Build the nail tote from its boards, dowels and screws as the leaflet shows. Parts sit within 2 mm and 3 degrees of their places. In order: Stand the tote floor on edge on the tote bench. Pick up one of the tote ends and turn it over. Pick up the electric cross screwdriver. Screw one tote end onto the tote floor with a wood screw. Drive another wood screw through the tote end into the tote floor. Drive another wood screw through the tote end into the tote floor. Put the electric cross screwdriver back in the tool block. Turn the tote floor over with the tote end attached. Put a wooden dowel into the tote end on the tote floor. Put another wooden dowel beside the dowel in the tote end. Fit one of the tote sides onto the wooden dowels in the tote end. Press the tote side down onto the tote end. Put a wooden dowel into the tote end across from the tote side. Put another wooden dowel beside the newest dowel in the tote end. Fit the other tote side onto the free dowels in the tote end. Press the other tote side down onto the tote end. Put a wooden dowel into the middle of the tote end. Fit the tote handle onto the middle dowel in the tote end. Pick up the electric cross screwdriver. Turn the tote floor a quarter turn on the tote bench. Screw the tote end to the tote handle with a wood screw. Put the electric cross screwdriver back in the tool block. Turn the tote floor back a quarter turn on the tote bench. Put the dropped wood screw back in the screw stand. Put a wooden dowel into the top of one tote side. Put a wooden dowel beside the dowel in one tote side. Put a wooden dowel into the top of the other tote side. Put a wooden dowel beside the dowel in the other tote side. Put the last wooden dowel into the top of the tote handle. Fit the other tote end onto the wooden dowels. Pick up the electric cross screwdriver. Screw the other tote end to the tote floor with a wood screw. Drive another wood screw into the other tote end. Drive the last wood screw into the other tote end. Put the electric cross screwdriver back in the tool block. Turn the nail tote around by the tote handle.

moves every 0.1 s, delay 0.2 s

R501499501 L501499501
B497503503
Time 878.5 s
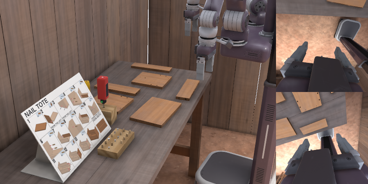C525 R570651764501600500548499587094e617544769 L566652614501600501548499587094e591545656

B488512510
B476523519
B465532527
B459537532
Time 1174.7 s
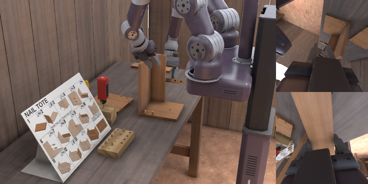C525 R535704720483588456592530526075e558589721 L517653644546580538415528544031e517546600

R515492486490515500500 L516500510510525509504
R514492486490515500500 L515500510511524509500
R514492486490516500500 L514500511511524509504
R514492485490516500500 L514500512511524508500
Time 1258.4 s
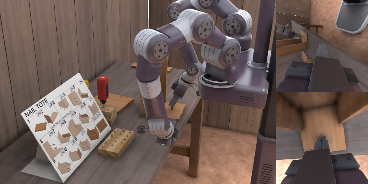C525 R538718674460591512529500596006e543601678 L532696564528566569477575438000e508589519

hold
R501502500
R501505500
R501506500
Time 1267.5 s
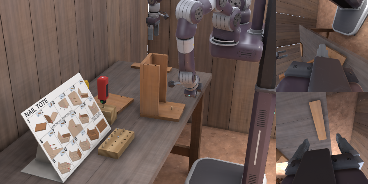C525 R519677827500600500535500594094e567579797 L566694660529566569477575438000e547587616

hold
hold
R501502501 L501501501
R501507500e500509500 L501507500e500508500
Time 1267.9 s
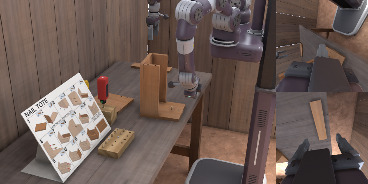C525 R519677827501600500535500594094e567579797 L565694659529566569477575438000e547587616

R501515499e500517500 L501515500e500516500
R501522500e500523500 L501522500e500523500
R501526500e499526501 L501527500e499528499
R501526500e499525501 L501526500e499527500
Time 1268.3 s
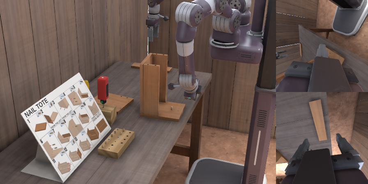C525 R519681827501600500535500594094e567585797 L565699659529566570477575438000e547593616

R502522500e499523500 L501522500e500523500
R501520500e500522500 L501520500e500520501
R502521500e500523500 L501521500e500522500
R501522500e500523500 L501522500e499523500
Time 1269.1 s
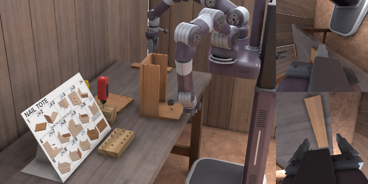C525 R519701827501600500535500594094e567604797 L565718659529566570477575438000e546612616

hold
hold
hold
R500504500
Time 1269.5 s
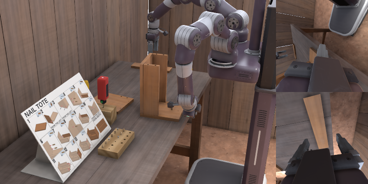C525 R519702827500600500535500594094e567604797 L566720659529566569477575438000e547612616

R499509499
R497518498
R496524497
R497523497500499501500
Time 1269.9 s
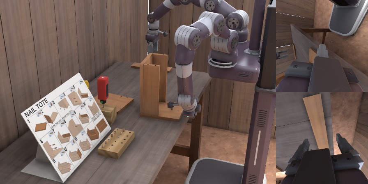C525 R518705827501600500535500594094e565608797 L565720659529566569477575438000e547612616

R498516499
R500508500
R501502500
hold
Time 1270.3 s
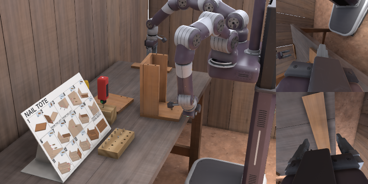C525 R517714826500600500534500594094e564614797 L565720659529566569477575438000e547612616

hold
R501505499
R500511499
R500517498500501500500
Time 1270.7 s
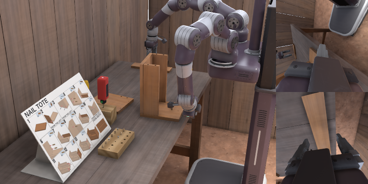C525 R517714826500600500534500594094e564614797 L565720659529566569477575438000e547612616

R500521498
R501522498
R501520499500500500500
R501514500
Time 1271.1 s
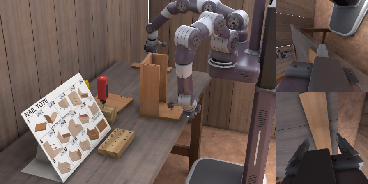C525 R517722825500600500535500594094e563621797 L565720659529566569477575438000e547612616

R501508500500500500500
R501503500
hold
hold
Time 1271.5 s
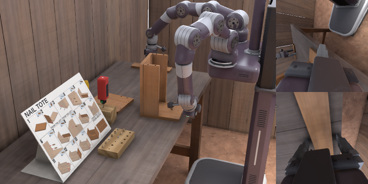C525 R517727824501600500535500594094e562625797 L565720659529566569477575438000e547612616

hold
R501500501500500500460
R501500501500500500460
R501499500500500500460
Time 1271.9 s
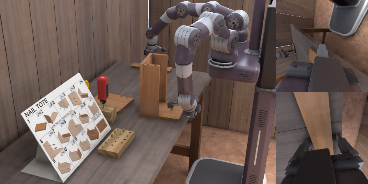C525 R517727824501600500535500594079e562625797 L565720659529566569477575438000e547612616

R501499500500500500490
R501499500500500500490
R501499500500500500490
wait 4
R501494500 L498492500500501503500
R501488500 L495483500500502507510
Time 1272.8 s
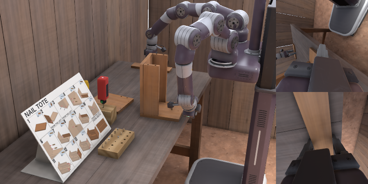C525 R517728824501600500535500594065e562625797 L565720659529566569477575438000e547612616

R503484500499501500500 L490470500499505513507
R505482500499502500500 L485460500499508518509
R508479499498504500500 L482455503498511521500
R510478498497505500500 L482455506498513523511
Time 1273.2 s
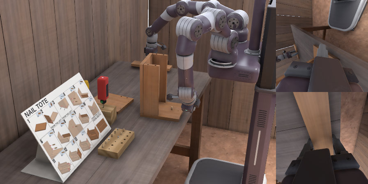C525 R517722824501600499536500593065e563620797 L561709659522571567460569439000e550598621

R516483496496509499500 L483458510498515523500
R522489495494512498500 L484462513498516522510
R525493494493514498500 L486467516498517521500
R526494494492515499500 L489470520498519521503
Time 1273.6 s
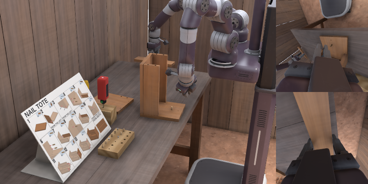C525 R523716823502600493548505588065e566612799 L553692662510580560429548448014e557577635

R528496494492515499500 L491473524499521520500
R528497494492515499500 L494476527500522518503
R529498493492516498500 L497479530500523517500
R528498493492517498500 L499482531501524516503
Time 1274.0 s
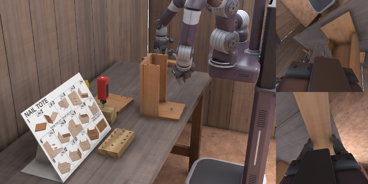C525 R534714821500598482566513574065e571606802 L549681672504584555407523471020e565566650

R528498493492516498500 L502485533502525515500
R528497493492516498500e508497506 L504487534502526513503e509491521
R528497493492516498500e516494510 L507489535503526512500
R527497494492516499500e516494510 L509490535504526511500
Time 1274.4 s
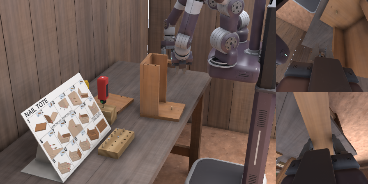C525 R546714818498596471582518554065e577603806 L549675685505584553400502506026e572562661

R527498494492516499500e517494511 L512492535504526511500
R528497494492516498500 L514493536504527510505
R528497493492516498500 L515495536505527509500
R527497493492516499500 L515496535506527508503
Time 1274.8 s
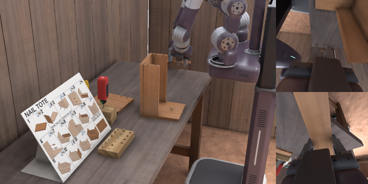C525 R557713816492592462593521531065e585600811 L553672700513584553411487543031e576561668

R527497493492516499500 L517497535506527507500
R527497494492516498500 L518498535506527507500
R527498494492516498500 L518500536506527507500
R527498494493516498500 L518501538507527506506
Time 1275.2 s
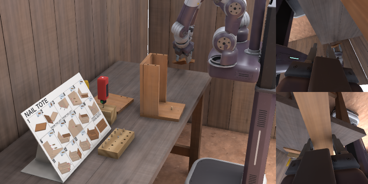C525 R568712814483587454598521505065e594599815 L559671715524582551436474572034e576562674

R527497493493516499500 L518503540508527506500
R526496494492515499500 L517504542508526506504
R526497493492516498500 L516506545509526507500
R527497494492516498500 L515507549511525507504
